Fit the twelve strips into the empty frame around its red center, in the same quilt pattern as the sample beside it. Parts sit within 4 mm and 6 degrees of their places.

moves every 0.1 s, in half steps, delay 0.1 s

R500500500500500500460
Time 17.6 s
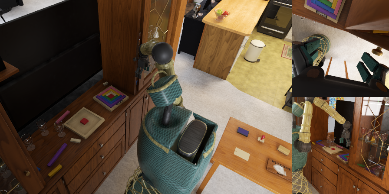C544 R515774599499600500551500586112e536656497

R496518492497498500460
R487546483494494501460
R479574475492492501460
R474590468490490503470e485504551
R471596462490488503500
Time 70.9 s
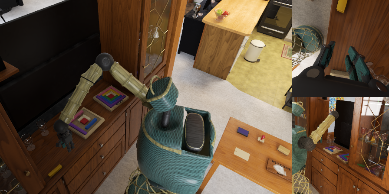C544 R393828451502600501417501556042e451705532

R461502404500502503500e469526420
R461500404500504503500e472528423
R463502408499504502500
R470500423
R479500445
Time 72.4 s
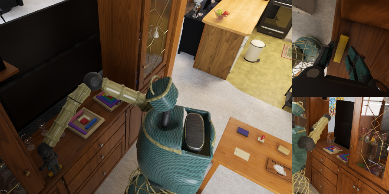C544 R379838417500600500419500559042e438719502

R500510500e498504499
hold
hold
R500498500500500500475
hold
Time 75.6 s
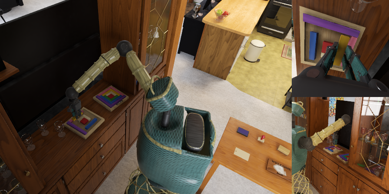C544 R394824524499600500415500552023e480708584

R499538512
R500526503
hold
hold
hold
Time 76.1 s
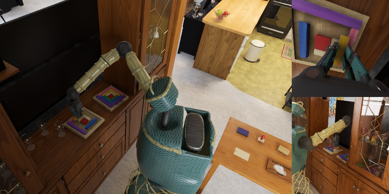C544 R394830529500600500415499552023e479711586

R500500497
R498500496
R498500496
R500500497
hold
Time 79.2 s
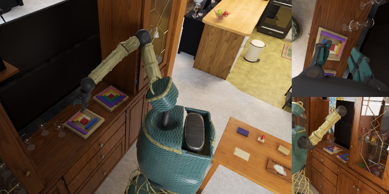C544 R410776503462592504418464545060e513681578

R528412456502494521500e516524539
R528412459501496523500e504532542
R526412457501496523500e502526531
R530412452502496524500e503514517
R531412451501496526500e499512512
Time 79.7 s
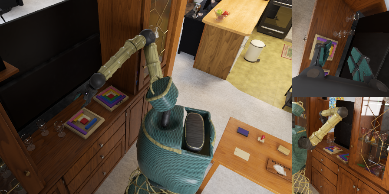C544 R417751491443582503425447541060e519684585

R530412452501496526500e493510510
R528412459501496526500e497502500
R528412456501496528500e496498495
R530412452501496528500e497494490
R530412452501496528500e491494488
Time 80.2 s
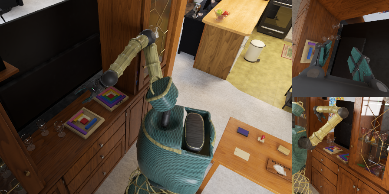C544 R426726479424566502440429537060e519685586

R529414457503498527500e491490486
R522432467502498521500e500486483
R517450473500498517500e509484484
R509472484500498510500
hold
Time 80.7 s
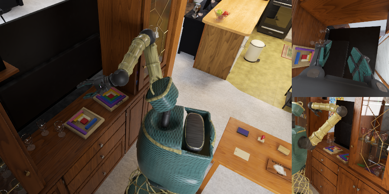C544 R433706468412547501456417535060e519682582

hold
hold
hold
hold
R502500501
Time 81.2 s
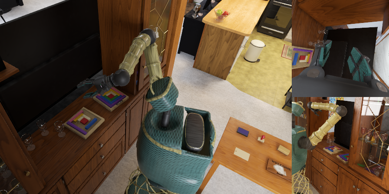C544 R434705468411546501457417535060e519681582

hold
hold
hold
hold
hold
B505500493
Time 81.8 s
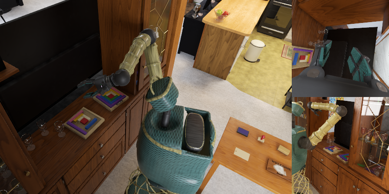C544 R434705468411546501457417535060e519682582

B513500480
R496500502 B521499465
R496502505 B528499452
B535498443
B540498434
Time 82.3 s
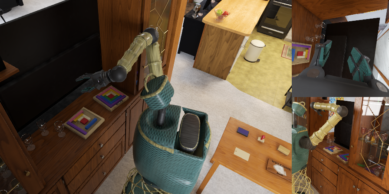C544 R428705482412546509460417539060e524682588

R497500500500502500500 B543497430
B544497428
B543497430
B540497436
B536498444
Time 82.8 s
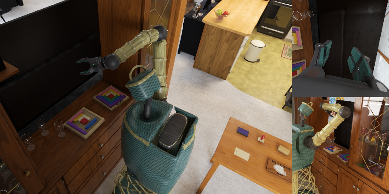C544 R420705523418546533473417548060e541681599

B529499454
B521499465
B513499478
B505500491
R499500494 B501500492
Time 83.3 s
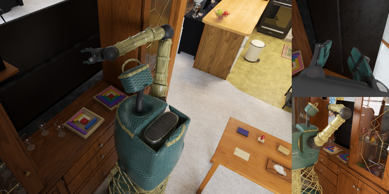C544 R421705549424546545481417552060e552681604

B500500483
B499500472
B499500462
R503498502 B500500453
B500500445
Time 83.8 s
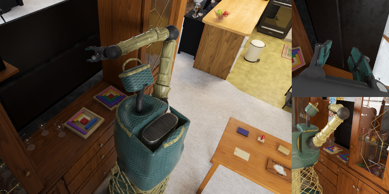C544 R427705556428546552485417553060e562681601

B500500438
B500500431
B500500427
R501500498 B500500423
B500500422
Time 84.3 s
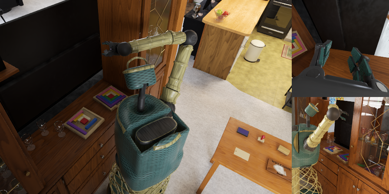C544 R452705576442546568498417555060e594681587

B500500421
B500500422
B500499425
B500499429
B500499435
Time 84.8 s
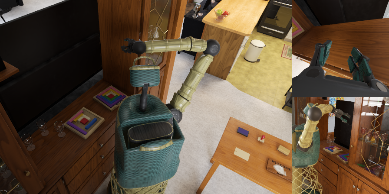C544 R488705591465546581515417553060e627681560

B499499442
B499499449
B500499458
R496500499 B500499467
B500499478
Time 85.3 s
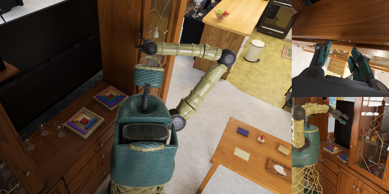C544 R515705595483546587526417549060e644681535

B500499488
R497500500500498500500
R496500502
hold
hold
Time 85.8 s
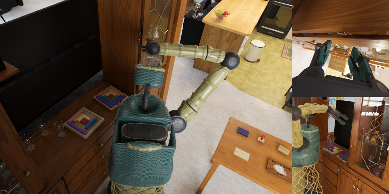C544 R520705595486546588527417548060e647682530

hold
hold
hold
R498502499 B500500500
R498510499e500510500
R500520500e500522500
